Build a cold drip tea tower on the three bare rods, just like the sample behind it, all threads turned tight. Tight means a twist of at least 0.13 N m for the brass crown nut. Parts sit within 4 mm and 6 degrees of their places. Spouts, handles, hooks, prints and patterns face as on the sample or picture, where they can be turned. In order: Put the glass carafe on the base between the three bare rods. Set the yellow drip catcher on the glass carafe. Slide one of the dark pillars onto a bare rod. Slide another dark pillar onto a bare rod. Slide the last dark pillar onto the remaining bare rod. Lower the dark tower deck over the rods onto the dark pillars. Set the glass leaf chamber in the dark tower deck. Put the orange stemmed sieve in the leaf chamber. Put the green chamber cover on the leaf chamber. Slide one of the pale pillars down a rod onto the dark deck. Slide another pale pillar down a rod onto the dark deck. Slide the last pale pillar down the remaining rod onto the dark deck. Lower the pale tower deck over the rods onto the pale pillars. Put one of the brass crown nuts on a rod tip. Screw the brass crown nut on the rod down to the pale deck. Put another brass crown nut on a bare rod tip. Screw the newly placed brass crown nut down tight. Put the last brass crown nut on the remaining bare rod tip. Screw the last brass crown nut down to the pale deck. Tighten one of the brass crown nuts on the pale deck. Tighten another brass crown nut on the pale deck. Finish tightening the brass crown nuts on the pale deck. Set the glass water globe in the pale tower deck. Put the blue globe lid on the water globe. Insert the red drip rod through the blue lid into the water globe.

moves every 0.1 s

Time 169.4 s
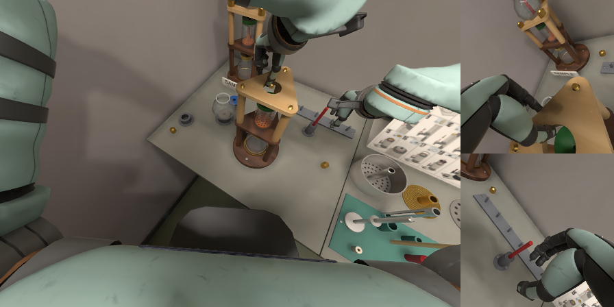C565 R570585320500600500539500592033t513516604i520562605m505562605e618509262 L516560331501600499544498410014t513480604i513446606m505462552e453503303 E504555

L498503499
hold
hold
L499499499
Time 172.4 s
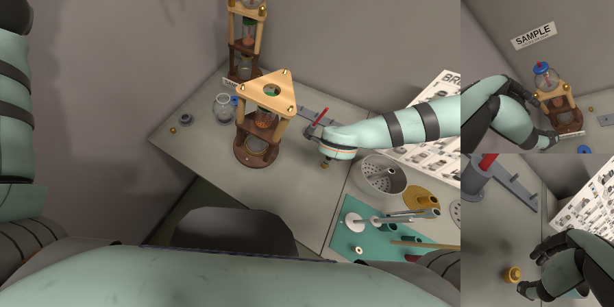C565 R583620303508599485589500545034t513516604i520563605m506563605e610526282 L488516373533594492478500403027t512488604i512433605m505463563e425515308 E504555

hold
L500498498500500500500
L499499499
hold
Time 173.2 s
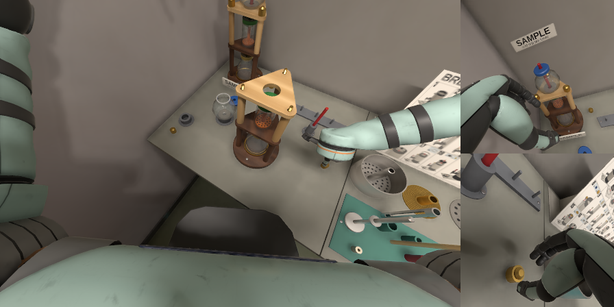C565 R584623303508598484589500545034t513516604i520563605m506563605e609528284 L488515373533594492477500403027t512488604i512433605m505463563e425515308 E504555

R499516500
R499513500
R500509499
hold
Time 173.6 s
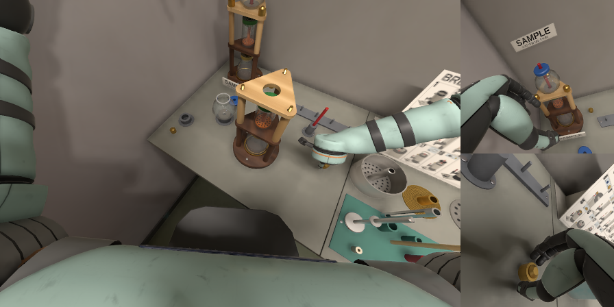C565 R583629303508598484589501545034t513516604i520563605m506563605e608533286 L488515373533594492477500403027t512488604i512433605m505463563e425515308 E504555

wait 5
R500499499
hold
hold
Rt500504500i500496500m500495500
hold
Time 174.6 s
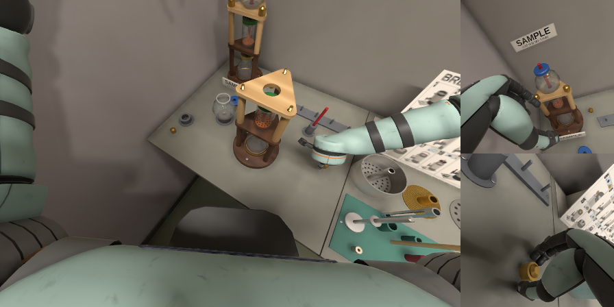C565 R584630303508598484589500545033t513517604i520563605m505562605e608533286 L488515373533594492477500403027t512488604i512433605m505463563e425515308 E504555

R499499500t500504500i500495500m500495500
Rt500504500i500495500m500495500
R499499499i501495500m500495500
Rt500503500i500495500m500495500
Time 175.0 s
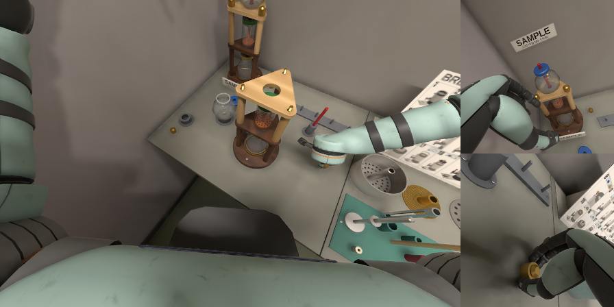C565 R584630303508598484589500545022t513521604i520557605m505556605e608533286 L488515373533594492477500403027t512488604i512433605m505463563e425515308 E504555

Rt500504500i500495500m500495500
Rt500499500i500495500m500500499
Ri500495500m500501500
Rt500503499i500499499m500498499
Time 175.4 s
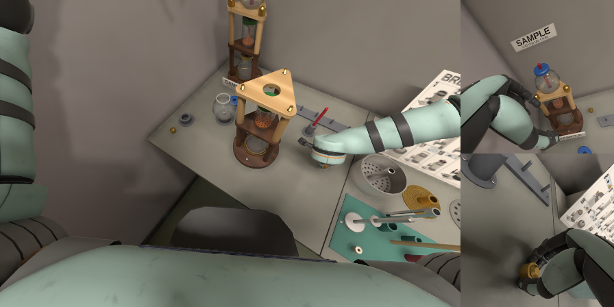C565 R584630303508598484589500545021t513520605i520553606m506555605e608533286 L488515373533594492477500403027t512488604i512433605m505463563e425515308 E504555

Rt500509498i499497499m500495499
Rt501515497i499496498m499492498
R500495499t501515496i499494498
R500487499m499493497
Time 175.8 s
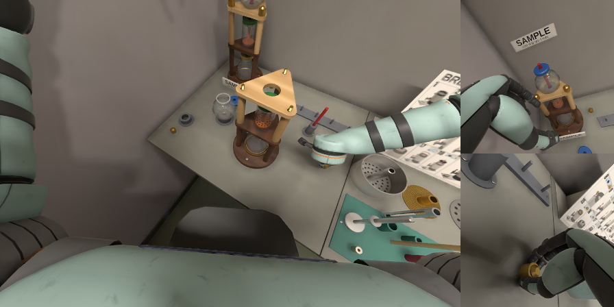C565 R584629303508598484589500545017t513523604i520553605m505553606e608532286 L488515373533594492477500403027t512488604i512433605m505463563e425515308 E504555

R499476500t501511497m500493497
R498465501t500509498i500496499m500494498
R496456504t500510498i499495499m500494498
R493450508t500512497m500493497
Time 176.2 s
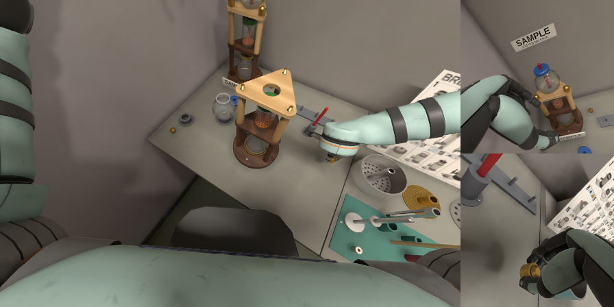C565 R583615304507598484589501545017t513523604i520553605m505553606e610522281 L488515373533594492477500403027t512488604i512433605m505463563e425515308 E504555

R490448512500501499500t501514496i499494498
R487449516m500492497
R484451519
R482453521
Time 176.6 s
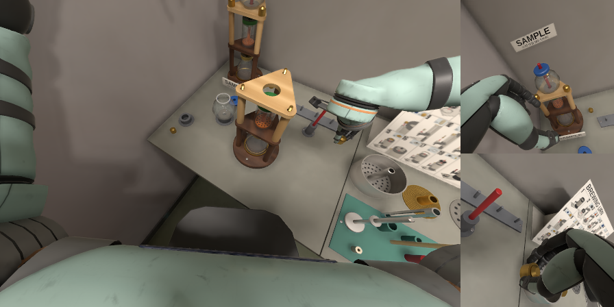C565 R577593312508598484589500545017t513523604i520552605m505553605e607509277 L488515373533594492477500403027t512488604i512433605m505463563e425515308 E504555

R479454520
R475454518
R470456515
R465460513
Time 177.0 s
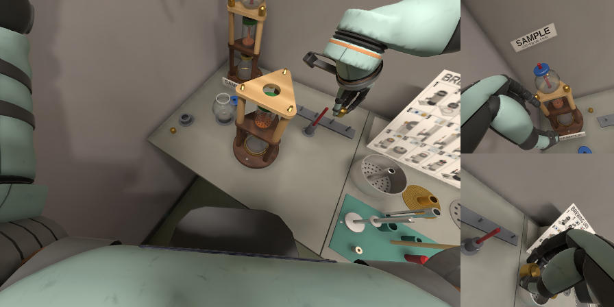C565 R566573320508598484589500545017t513523604i520552605m505553606e598499279 L488515373533594492477500403027t512488604i512433605m505463563e425515308 E504555

R461465514
R458469516
R457471518
R457474520
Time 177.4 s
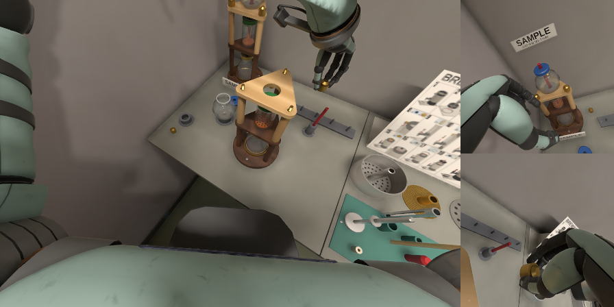C565 R548559327508598484590500544017t513523604i520552605m505553606e582491284 L488515373533594492477500403027t512488604i512433605m505463563e425515308 E504555

R459478519
R463483517
R472492514
R484503508
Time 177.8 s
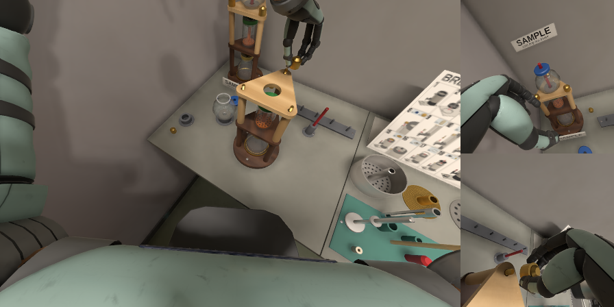C565 R532553335508598483590500544017t513523604i520552605m505553606e565490288 L488515373533594492477500403027t512488604i512433605m505463563e425515308 E504555

R494506503
hold
R501500499
R501499499501499500500
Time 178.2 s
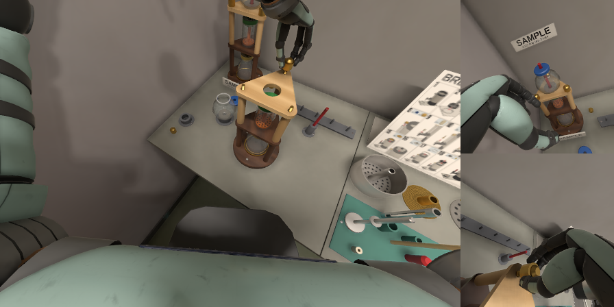C565 R530555337508598484589500545017t513523604i520552605m505553606e563491289 L488515373533594492477500403027t512488604i512433605m505463563e425515308 E504555

hold
hold
R500500499499500500500
R500501499498500499500
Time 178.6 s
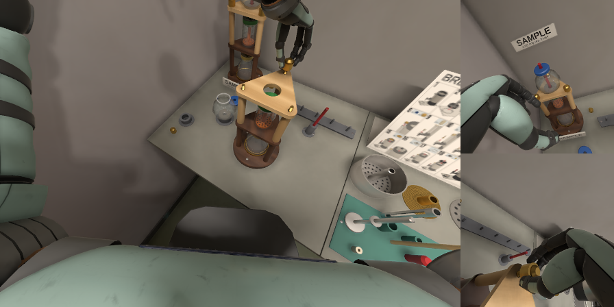C565 R530555337508598484589500545017t513523604i520552605m505553606e563492290 L488515373533594492477500403027t512488604i512433605m505463563e425515308 E504555

R501502499
R501503499
R501504499t500513496i499495499m500492496
R500504499500502500500
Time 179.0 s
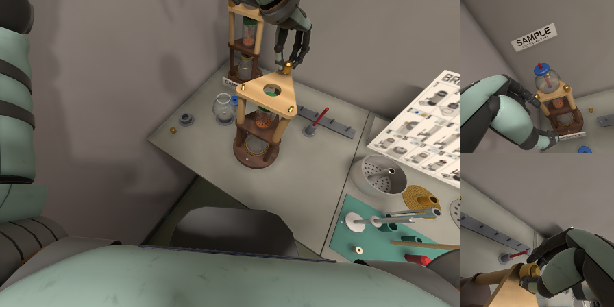C565 R530557337509598483589499545017t513523604i520552605m505553606e563492290 L488515373533594492477500403027t512488604i512433605m505463563e425515308 E504555

R501501499500508500500
R501499499500514500500
R501498499500516500500
R501498499500516500500
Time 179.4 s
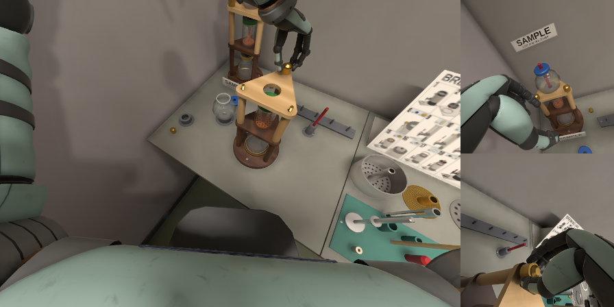C565 R530558337506598481596500529017t513523604i520552605m506553605e560494292 L488515373533594492477500403027t512488604i512433605m505463563e425515308 E504555

R501498499500517500500
R501498498500517500500
R501498498500517500500
R501498499500517500500
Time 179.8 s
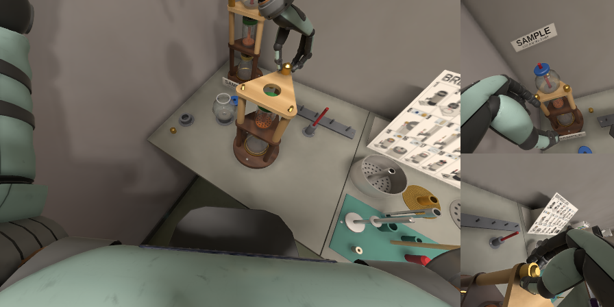C565 R531558337502598480600500506017t513523604i520552605m506553605e557496293 L488515373533594492477500403027t512488604i512433605m505463563e425515308 E504555

R501498499500516500500
R501498498500516500500
R501498498500517500500
R501498498500517500500
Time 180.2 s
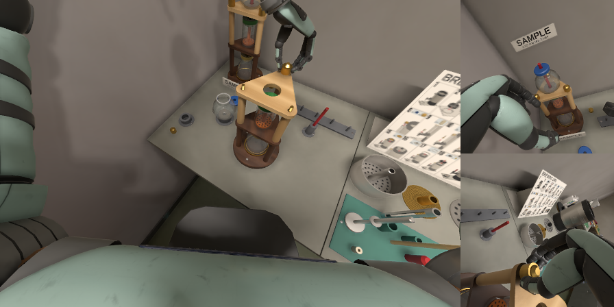C565 R531558337496598480597500477017t512523604i520552605m506554605e555498294 L488515373533594492477500403027t512488604i512433605m505463563e425515308 E504555

R501498498500517500500
R501498498500517500500
R501498498500516500500
R501498498500515500500
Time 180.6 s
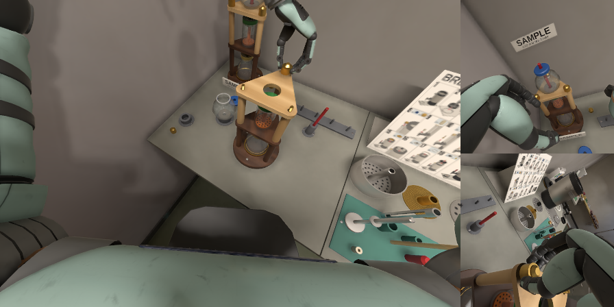C565 R531558337491598482588499453017t512523604i520552605m506554605e554500295 L488515373533594492477500403027t512488604i512433605m505463563e425515308 E504555

R501498498500510500500
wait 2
Rt501507498i499497499m500495498
Rt499500500i500499500m500499500
Rt500499500i500501500m500501500
Rt500499500i500502500m500502500
